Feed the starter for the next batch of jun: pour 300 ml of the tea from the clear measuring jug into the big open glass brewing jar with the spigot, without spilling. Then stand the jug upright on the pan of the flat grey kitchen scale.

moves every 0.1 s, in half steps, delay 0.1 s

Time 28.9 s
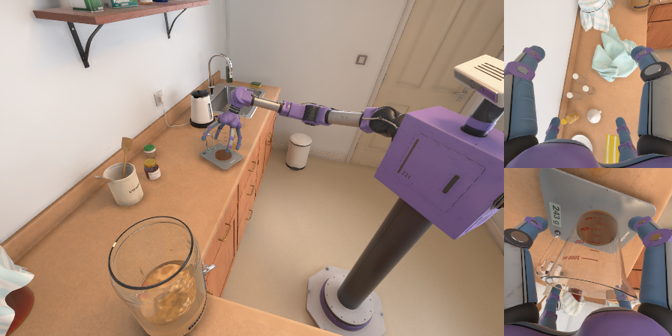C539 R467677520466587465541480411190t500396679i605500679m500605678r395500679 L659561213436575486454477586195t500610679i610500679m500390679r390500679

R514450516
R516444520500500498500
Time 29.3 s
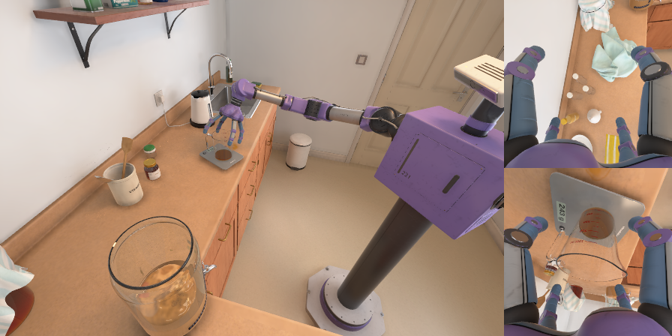C539 R470667523466587465541480411190t500396679i605500679m500605679r395500679 L659561213436575486454477586195t500610679i610500679m500390679r390500679

R524430530500498496500
R526430534500498494500
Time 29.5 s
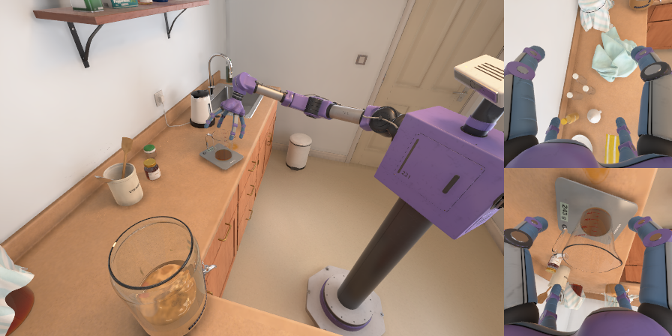C539 R472659526467588465541480411190t500396679i605500679m500605679r395500679 L659561213436575486454477586195t500610679i610500679m500390679r390500679

R526434534
R522442530500498496500
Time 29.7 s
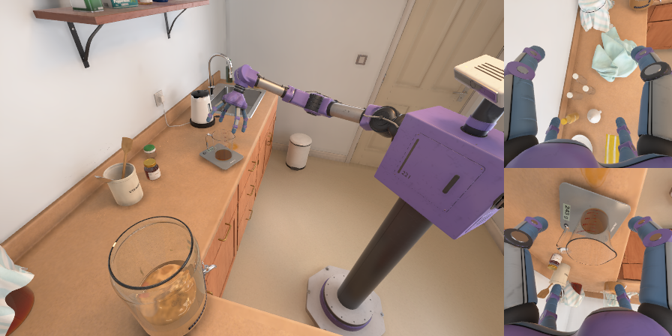C539 R475652529469588465541479411190t500396679i605500679m500605679r395500679 L659561213436575486454477586195t500610679i610500679m500390679r390500679

R520452526
R514466518
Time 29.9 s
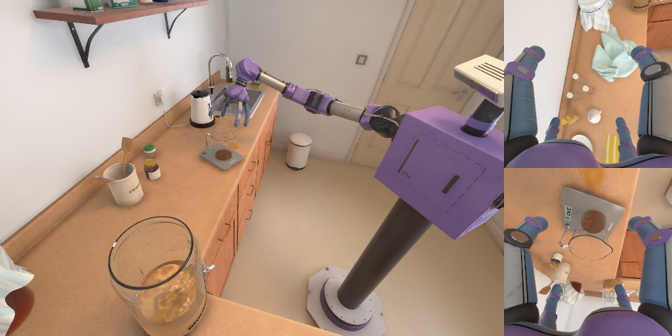C539 R478645533470589465541479411190t500396679i605500679m500605679r395500679 L659561213436575486454477586195t500610679i610500679m500390679r390500679

R508482512
hold
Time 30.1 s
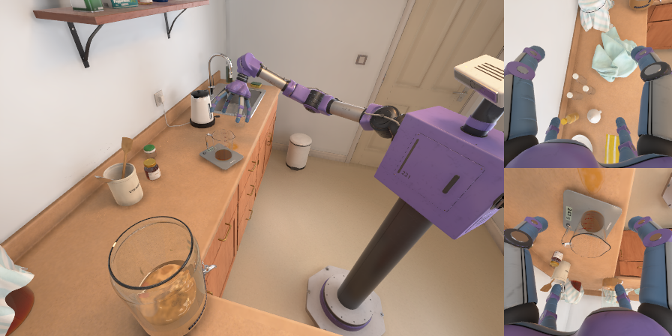C539 R479641535471589465541479411190t500396679i605500679m500605679r395500679 L659561213436575486454477586195t500610679i610500679m500390679r390500679

hold
hold
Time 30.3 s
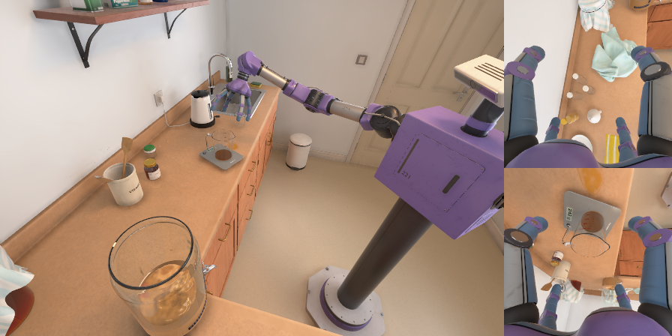C539 R480640536471589465541479411190t500396679i605500679m500605679r395500679 L659561213436575486454477586195t500610679i610500679m500390679r390500679

hold
hold
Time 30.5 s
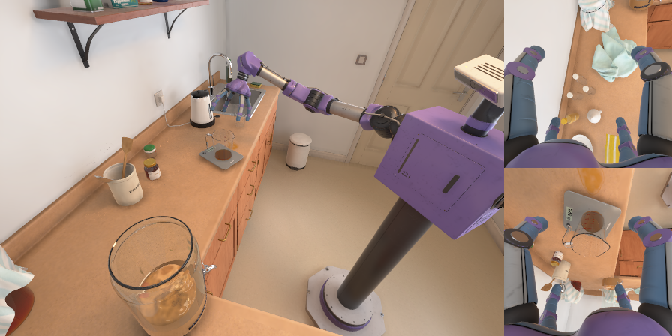C539 R480640536471589465541479411190t500396679i605500679m500605679r395500679 L659561213436575486454477586195t500610679i610500679m500390679r390500679

hold
hold
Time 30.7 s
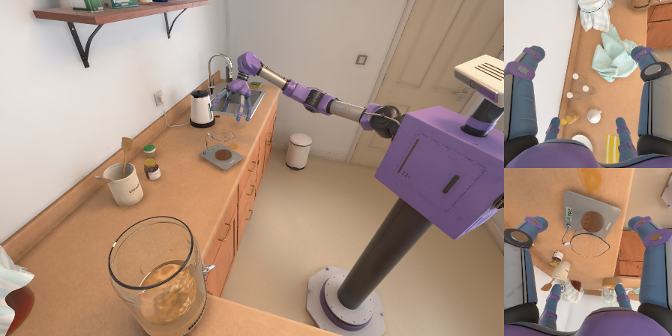C539 R480640536471589465541479411190t500396679i605500679m500605679r395500679 L659561213436575486454477586195t500610679i610500679m500390679r390500679

hold
hold
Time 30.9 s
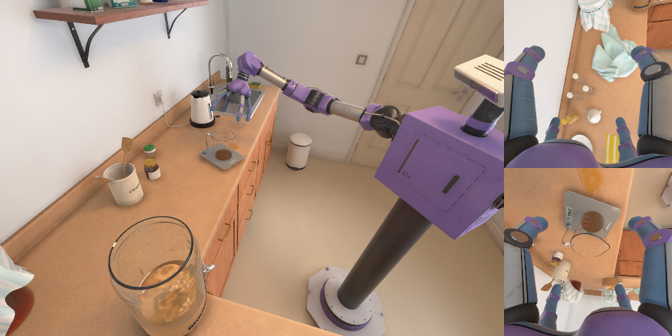C539 R480640536471589465541479411190t500396679i605500679m500605679r395500679 L659561213436575486454477586195t500610679i610500679m500390679r390500679

hold
hold
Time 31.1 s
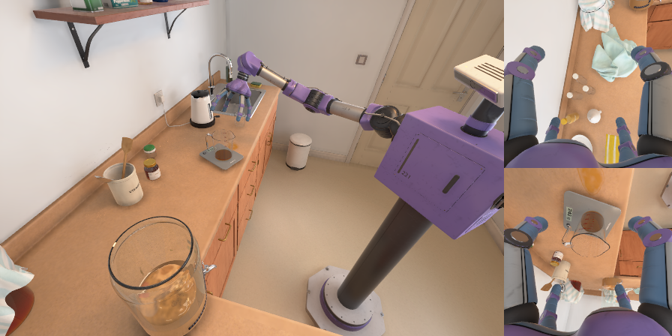C539 R480640536471589465541479411190t500396679i605500679m500605679r395500679 L659561213436575486454477586195t500610679i610500679m500390679r390500679

hold
hold
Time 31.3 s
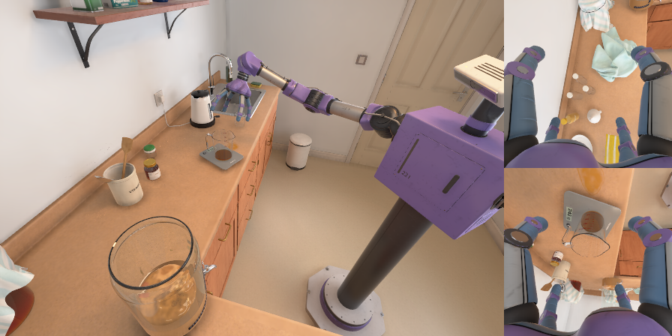C539 R480640536471589465541479411190t500396679i605500679m500605679r395500679 L659561213436575486454477586195t500610679i610500679m500390679r390500679

hold
hold
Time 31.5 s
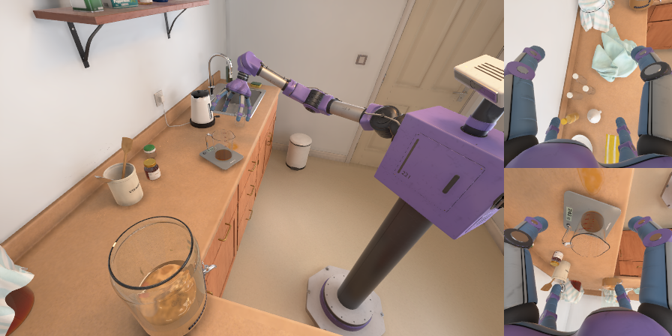C539 R480640536471589465541479411190t500396679i605500679m500605679r395500679 L659561213436575486454477586195t500610679i610500679m500390679r390500679

hold
hold
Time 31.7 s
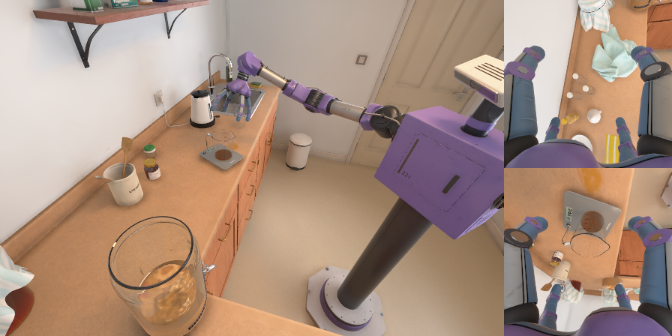C539 R480640536471589465541479411190t500396679i605500679m500605679r395500679 L659561213436575486454477586195t500610679i610500679m500390679r390500679

done
